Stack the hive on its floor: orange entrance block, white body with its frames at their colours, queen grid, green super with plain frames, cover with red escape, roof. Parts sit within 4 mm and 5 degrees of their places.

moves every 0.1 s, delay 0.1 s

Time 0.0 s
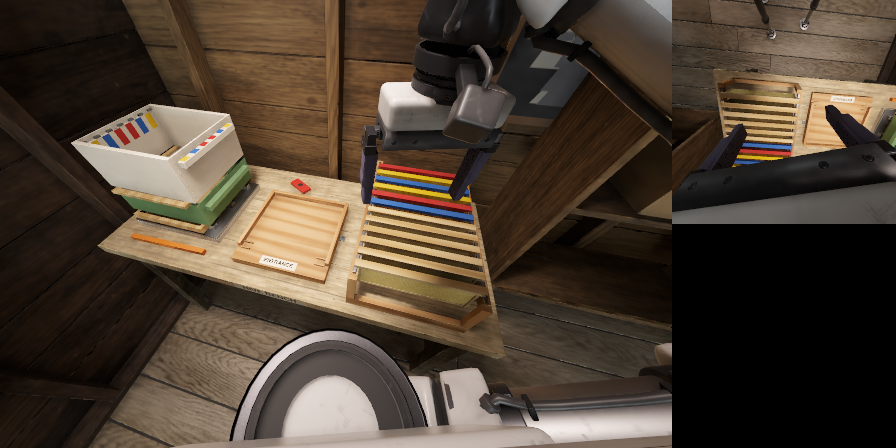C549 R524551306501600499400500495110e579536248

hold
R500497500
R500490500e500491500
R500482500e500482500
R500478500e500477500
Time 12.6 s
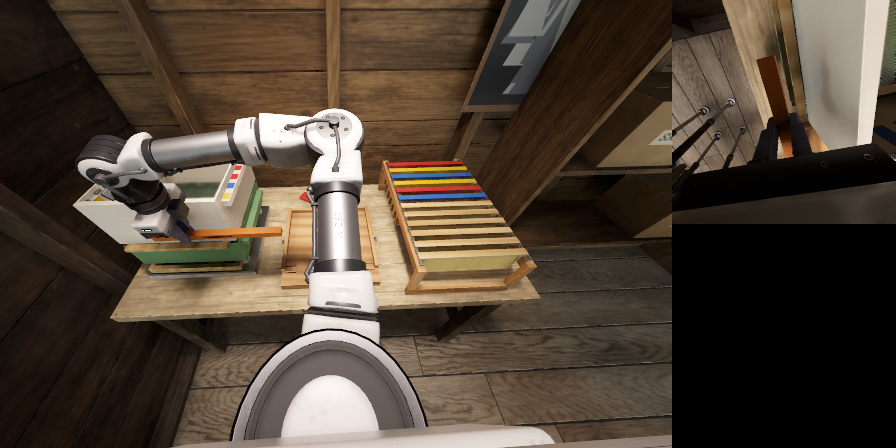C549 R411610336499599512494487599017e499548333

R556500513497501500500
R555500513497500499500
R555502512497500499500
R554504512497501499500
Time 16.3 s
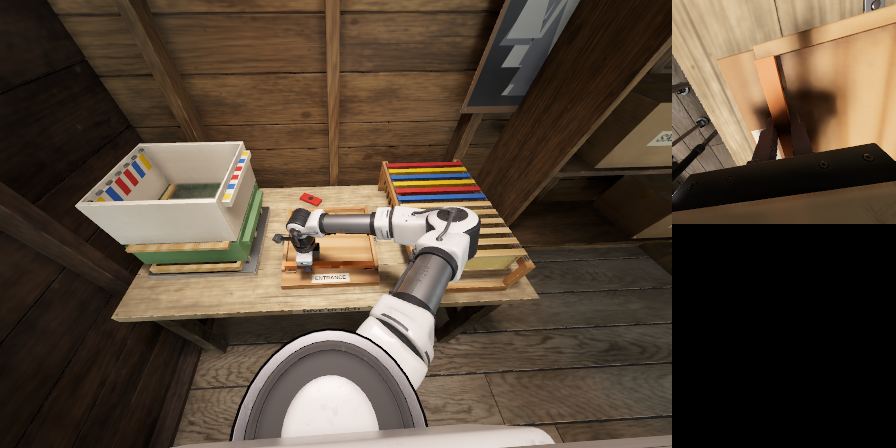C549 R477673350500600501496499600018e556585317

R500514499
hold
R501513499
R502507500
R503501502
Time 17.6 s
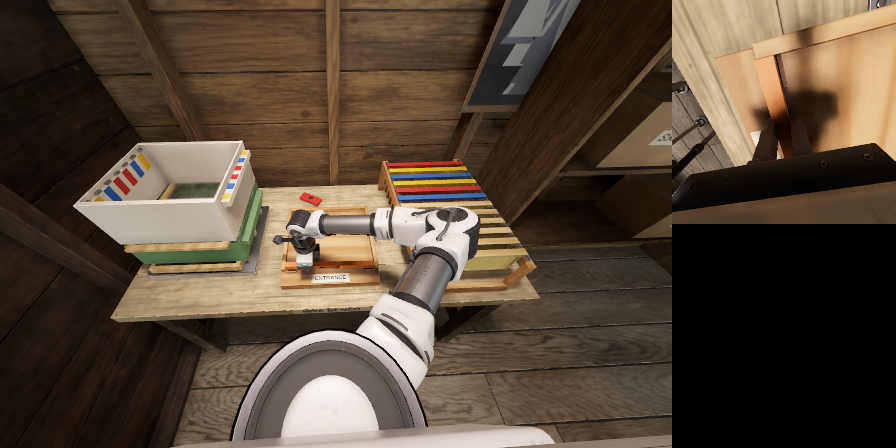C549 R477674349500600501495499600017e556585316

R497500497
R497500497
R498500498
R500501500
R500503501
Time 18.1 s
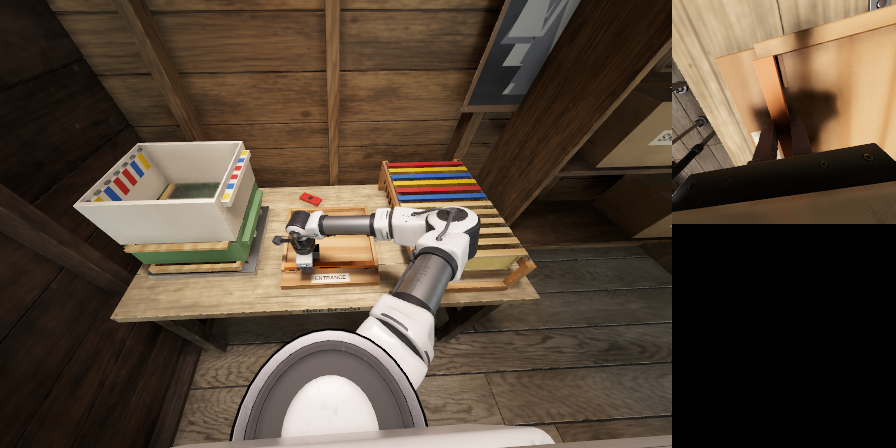C549 R477674348500600502495498600017e556585316

R500506501
R500507500
R500507499
hold
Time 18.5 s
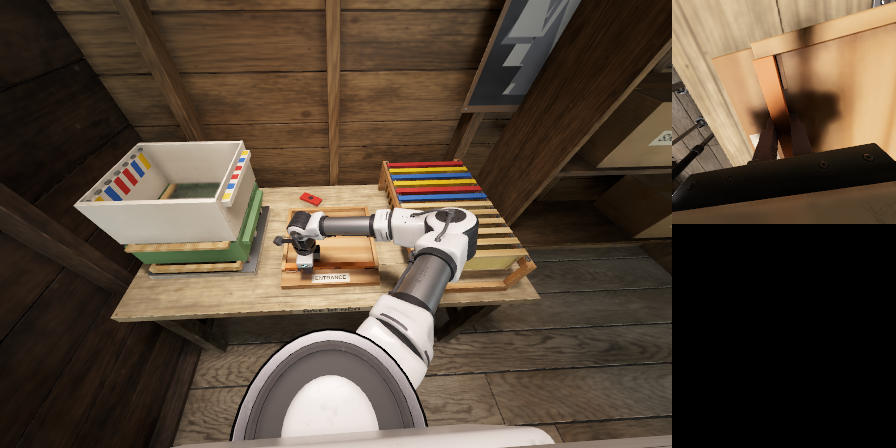C549 R477675349501600501496499600017e555586316

R499505500
hold
hold
R498502501
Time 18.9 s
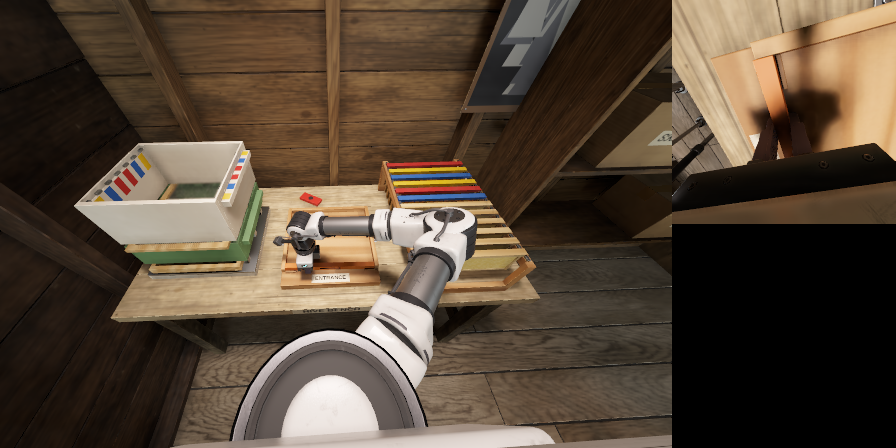C549 R477676349501600501496499600017e555586317

R497500502
hold
R497501502
R498502501
R499502500
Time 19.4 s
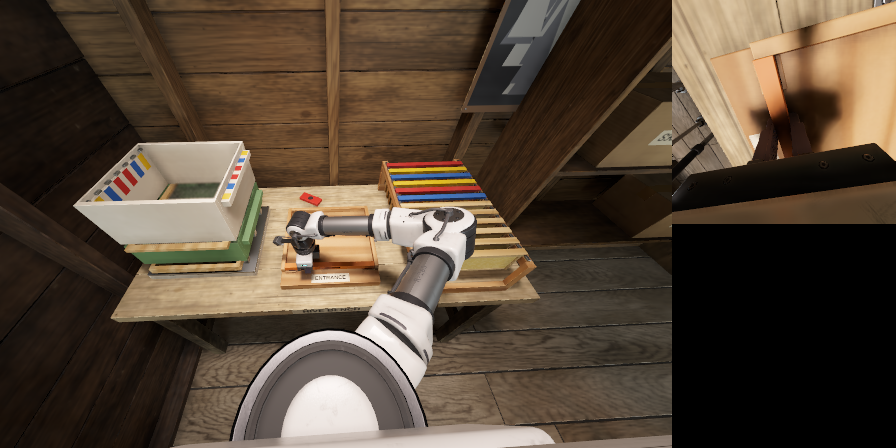C549 R477675349501600501496499600017e555586317

R500502499
R501502498
R501502497
R502502497
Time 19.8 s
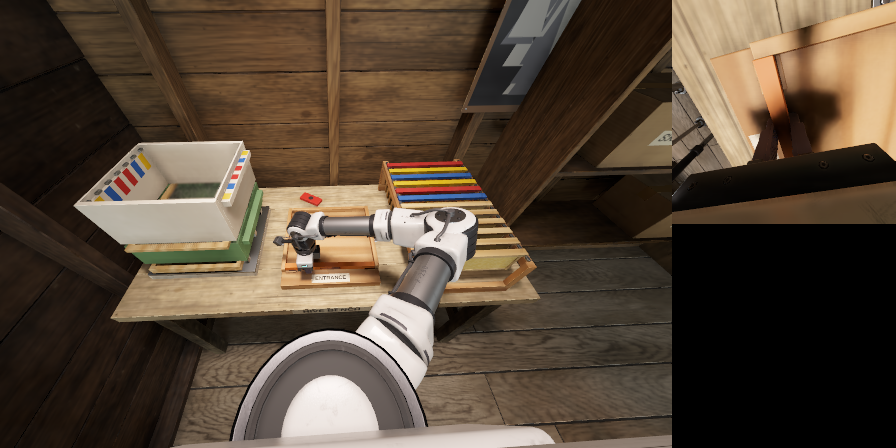C549 R477675349500600502496498600017e555586316

R503502496
R503502496
R501502499
R499502501
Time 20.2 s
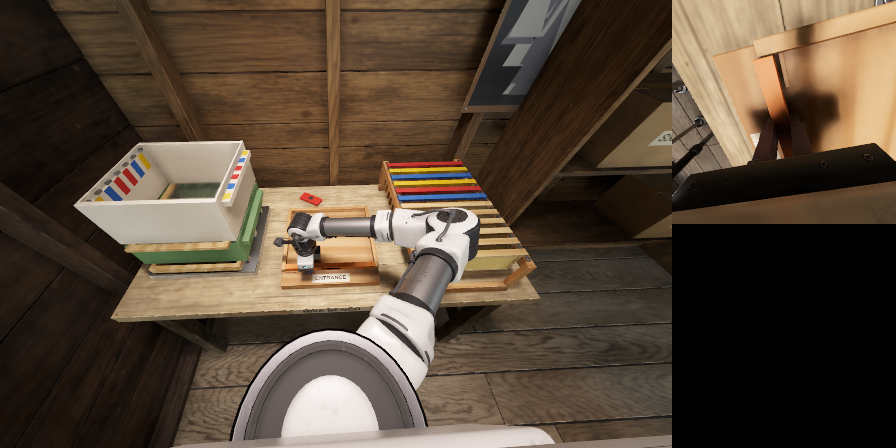C549 R477675348500600502495498600017e556586316

R498504502
R498505502
hold
hold
R498502500
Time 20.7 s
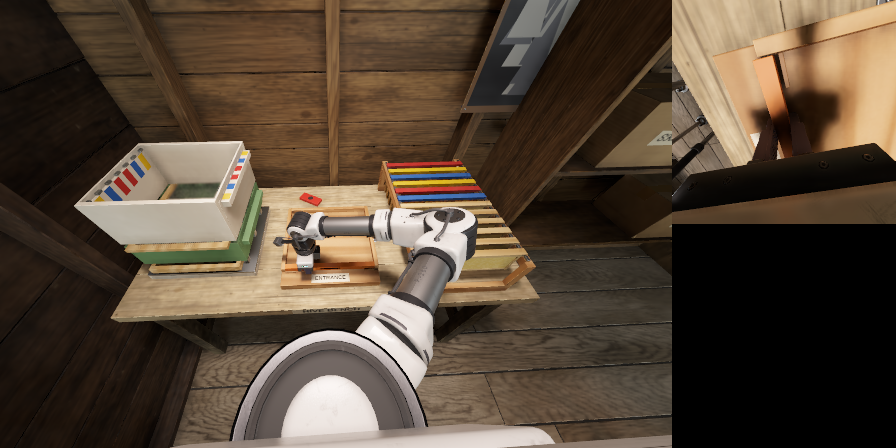C549 R477676349501600500495500600017e555586317

R496500499
hold
R497501499
R498502500
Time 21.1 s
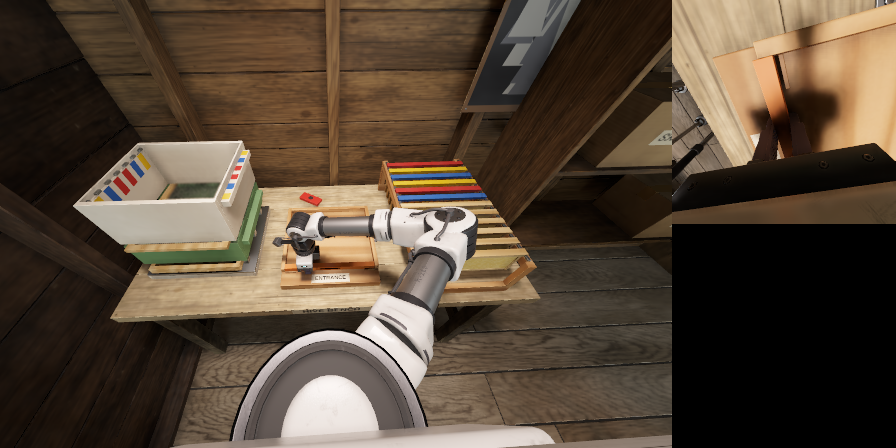C549 R477675348501600501495499600017e555585317

R499502501
R500502501
R500502502
R501502503
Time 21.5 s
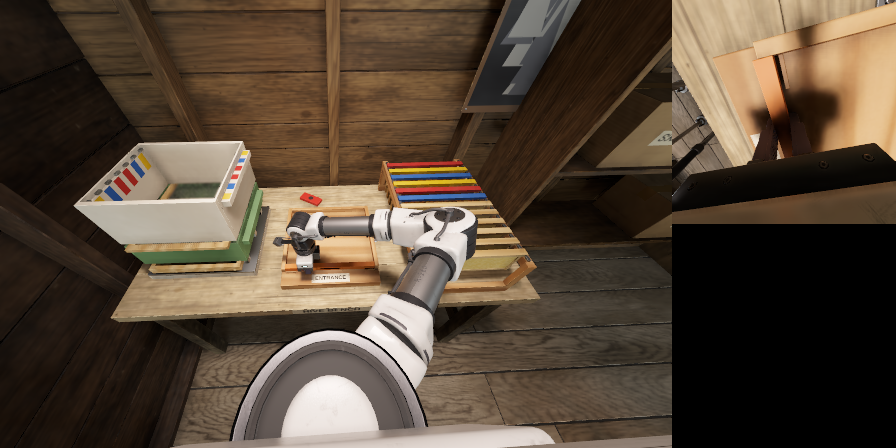C549 R477676348501600501495499600017e555586317

R502502504
R503502505
hold
R501502502
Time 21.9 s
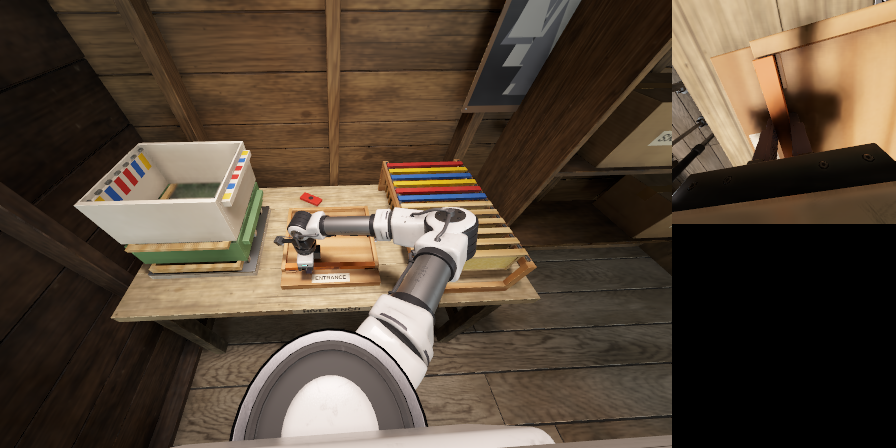C549 R477676349500600501496499600017e555586317

R499502499
R498503499
R499505499
R499505499
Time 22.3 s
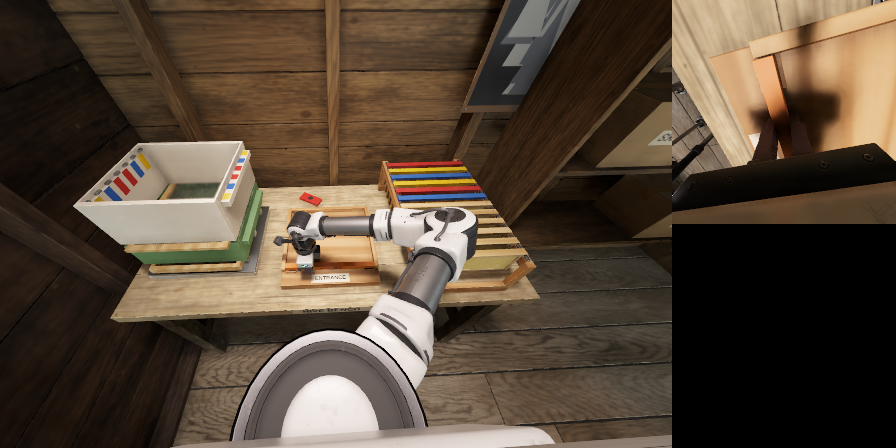C549 R477676349501600501496499600017e555586317

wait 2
R499502500
R500500501500500500510
R500499501500500500507
hold
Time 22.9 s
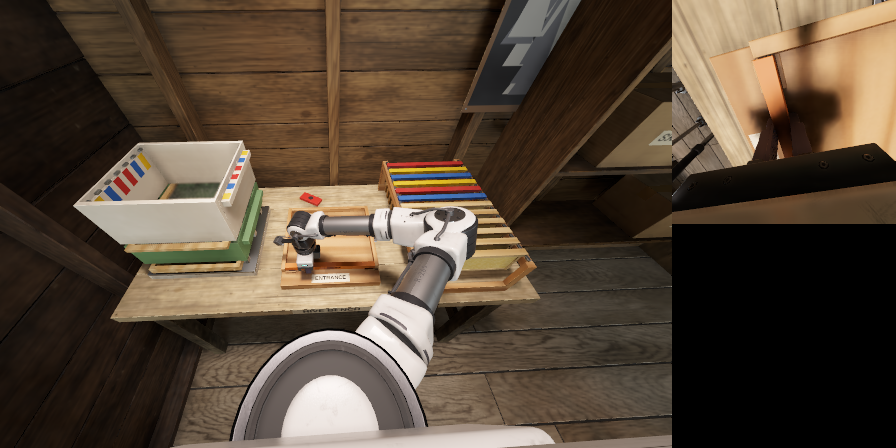C549 R477675349501600501496499600017e555585317

hold
hold
hold
hold
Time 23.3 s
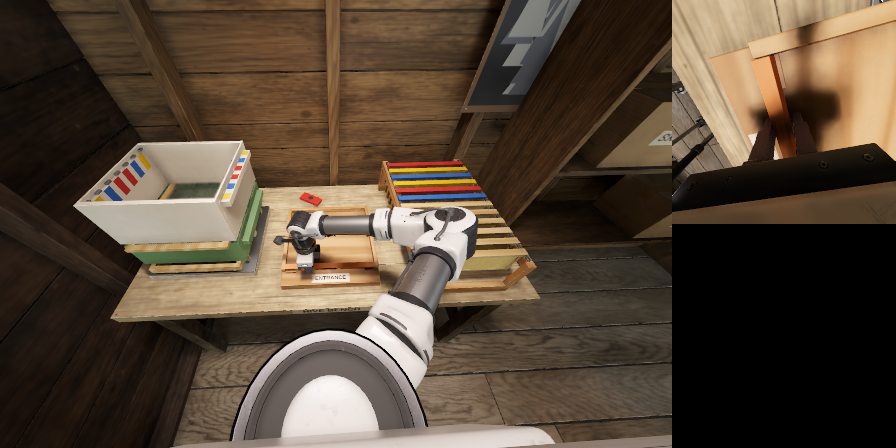C549 R477675349501600501496499600024e555585317

hold
R500496499
R500492498499500500476
R500493499
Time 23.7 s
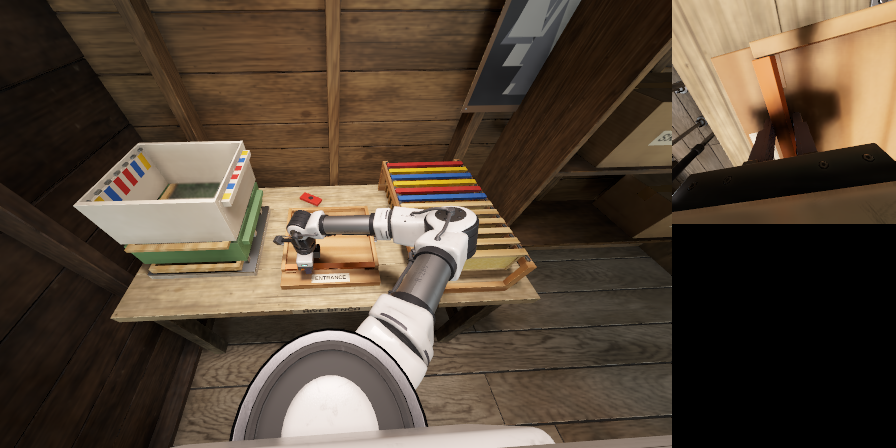C549 R477674349501600501496499600024e555585317

hold
hold
hold
hold
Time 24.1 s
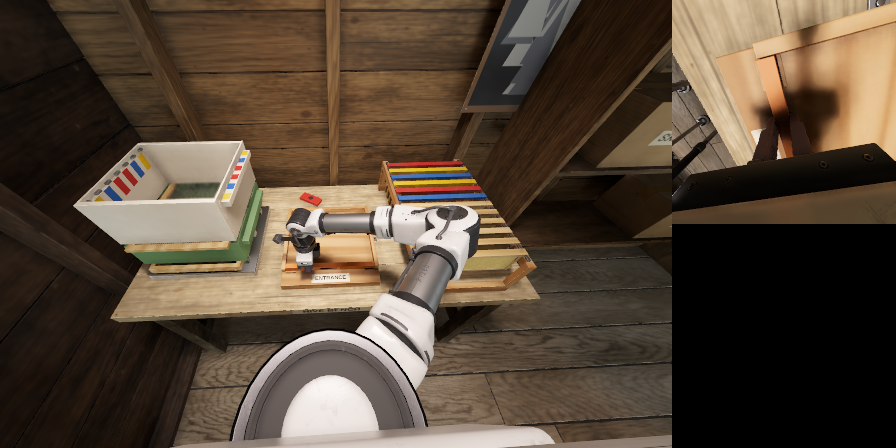C549 R477673349501600500496500600017e555584317

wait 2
R500503500
R500506500
R500505499500500500500
hold
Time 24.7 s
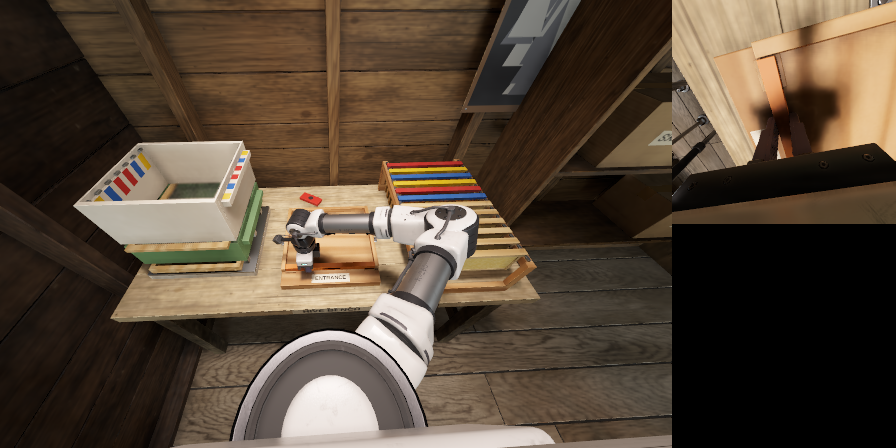C549 R477674349502600500496500600017e555584317

hold
hold
R500501500500500501517
hold
hold
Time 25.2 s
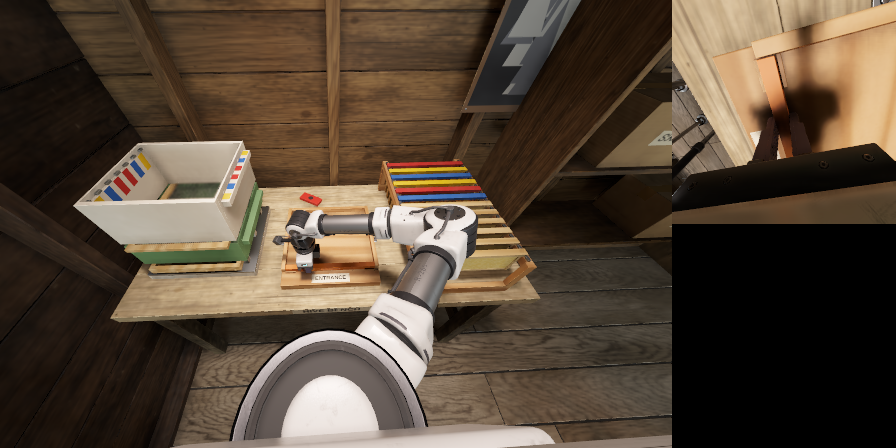C549 R477674349502600501495499600018e555584317

hold
hold
hold
R500496500
R500488500
